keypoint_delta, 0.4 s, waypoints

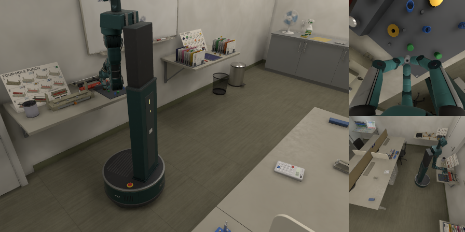R -564 891 1936, 0 100 0, 90 0 -43, 11, tips 0 -16 153, 15 9 153, -8 5 150. Base. Camera 950, 1 52 86, 100 -2 0

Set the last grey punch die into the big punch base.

R408485438505499486490499514t500505498i493496497m500500500 B500500500
